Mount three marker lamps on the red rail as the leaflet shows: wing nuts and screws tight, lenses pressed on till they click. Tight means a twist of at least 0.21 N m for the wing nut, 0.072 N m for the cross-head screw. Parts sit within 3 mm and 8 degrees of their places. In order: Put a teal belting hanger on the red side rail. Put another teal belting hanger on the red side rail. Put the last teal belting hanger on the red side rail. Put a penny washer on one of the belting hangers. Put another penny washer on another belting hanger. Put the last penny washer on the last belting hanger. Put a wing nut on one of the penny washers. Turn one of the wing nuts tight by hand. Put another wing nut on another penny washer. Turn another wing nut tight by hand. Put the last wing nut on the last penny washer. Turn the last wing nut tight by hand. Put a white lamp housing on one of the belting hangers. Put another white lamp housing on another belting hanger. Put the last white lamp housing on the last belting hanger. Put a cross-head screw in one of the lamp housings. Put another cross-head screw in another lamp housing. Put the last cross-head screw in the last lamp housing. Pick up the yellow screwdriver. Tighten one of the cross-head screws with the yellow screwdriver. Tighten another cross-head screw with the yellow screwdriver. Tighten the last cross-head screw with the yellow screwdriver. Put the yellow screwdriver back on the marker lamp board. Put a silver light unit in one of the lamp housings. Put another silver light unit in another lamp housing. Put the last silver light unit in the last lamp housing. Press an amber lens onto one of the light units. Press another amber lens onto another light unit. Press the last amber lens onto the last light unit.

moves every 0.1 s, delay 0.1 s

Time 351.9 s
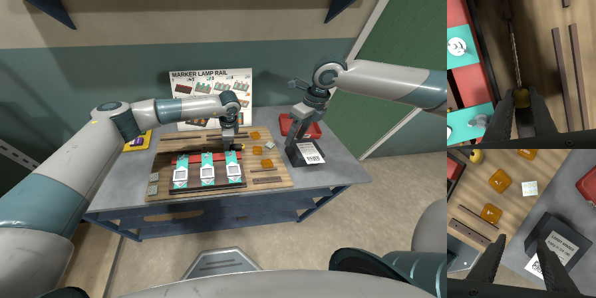C548 R569609356500600500586500552054e641542310 L502638372498599511497489599025e424567335

hold
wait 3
R497499498 L498498498
hold
hold
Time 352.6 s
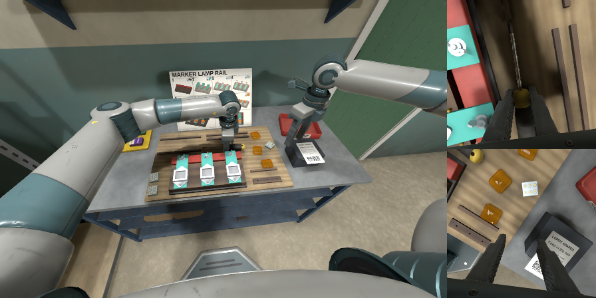C548 R568609355500600500586500552054e640542310 L502638372498599511497489599025e423567335

R499498499
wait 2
L499499499
R499499499 L499500499
L499501499
L499502499
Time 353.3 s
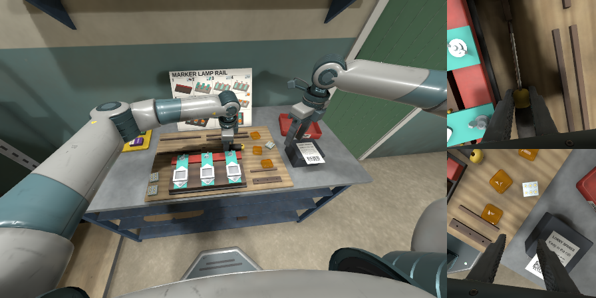C548 R568608355500600500586500552054e640542310 L502638372498599511497489599025e423567335

L499503499
L499503499
L499502499
L499499499
hold
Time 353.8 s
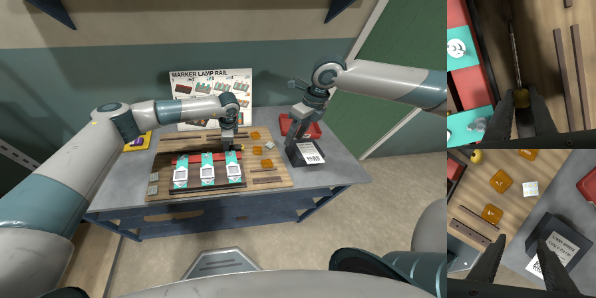C548 R568609356500600500586500552054e640542311 L502639372498599510497489599025e423568335

hold
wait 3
L500499499500500500520
hold
hold
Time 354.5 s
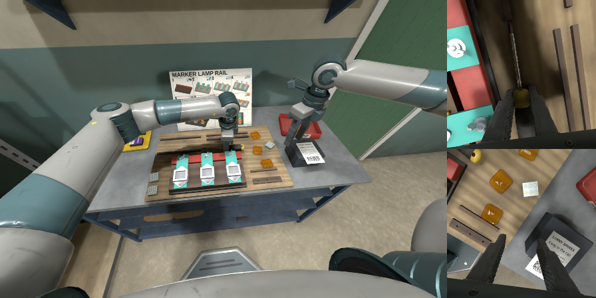C548 R568609355500600500586500552054e640542310 L502639372498599510497489599025e423568335

hold
L499494498
L499479498498500500500
L499461498497500499500
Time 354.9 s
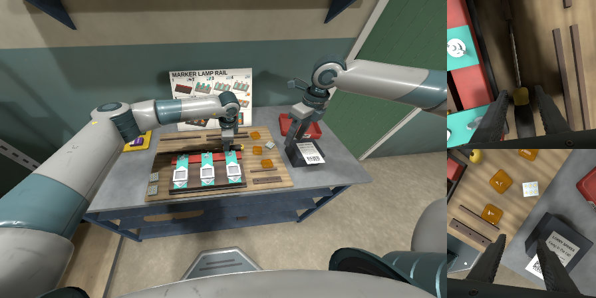C548 R568609355500600500586500552054e640542310 L502638372498599510497490599045e424566335

L500446498495500499500
L499439497495500499500
L497436496494500499500
R497502504500498500500 L488442493494500499500
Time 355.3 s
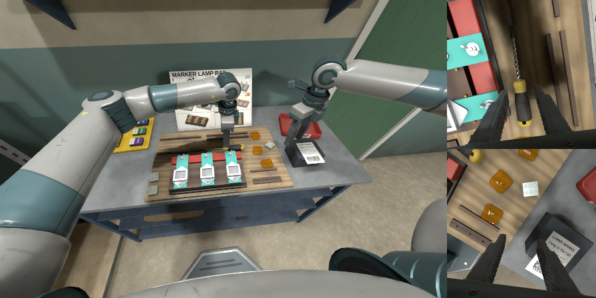C548 R568609355500600500586500552054e640542310 L502622372499600505497495600045e424558336

R491511515500495500500 L470457489
R484521528500491500500 L452474484
R479529539500487500500 L441488481499500500500
R477533543501485500500 L438496480
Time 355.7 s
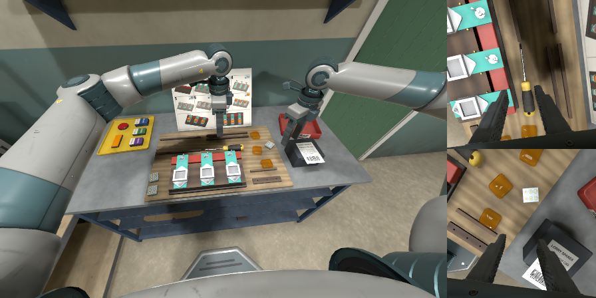C548 R566612361500600500583500556054e636544315 L492605368500600501497499600045e415549335

R479535540501485500500 L438500479
R484536532501488500500e473515524 L438500478
R490535520 L437500478
R495529510 L437499478
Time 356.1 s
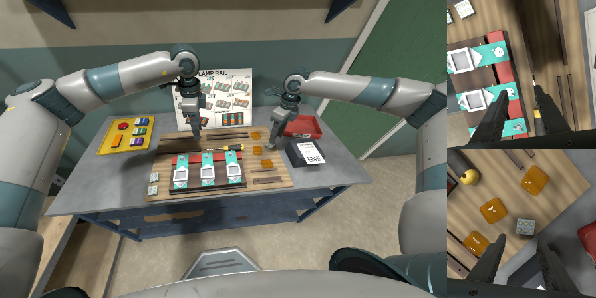C548 R559625375500600499571501570054e627550325 L471604361500600500497500600045e394550327

R498517503 L437500478
L438499479
L438500479
L438499479
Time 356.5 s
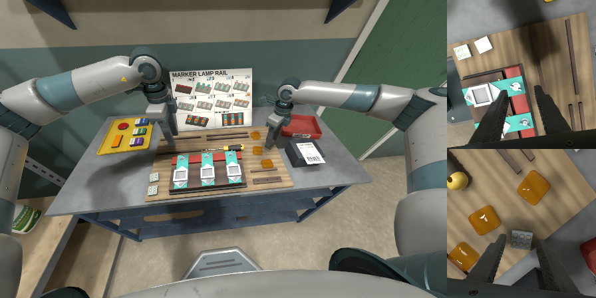C548 R558633378500600500570500572054e625553327 L448604354500600500497500600045e373551315

L438499479
L438499480
L438500479
L438500479
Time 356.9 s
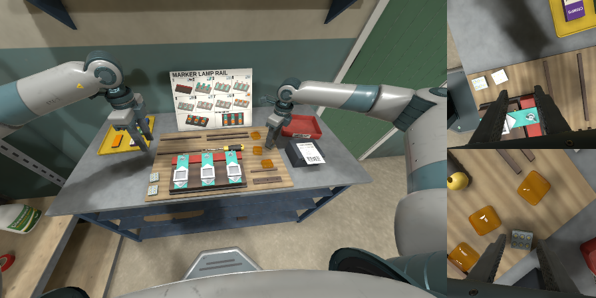C548 R558633378500600500570500572054e625553327 L422604346500600500497500600045e353552294

L439499479
L444502481e473498454
L455510485
L470515489
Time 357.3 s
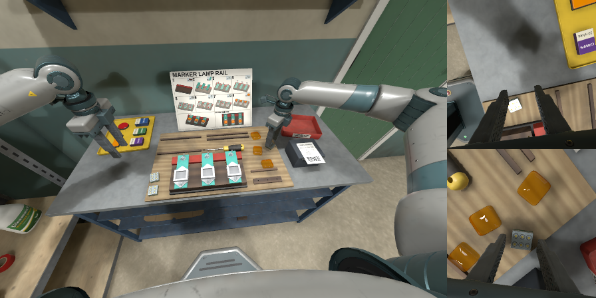C548 R558633378500600500570500572054e625553327 L401605339500600500497500600045e342552276

L485511494
hold
hold
hold
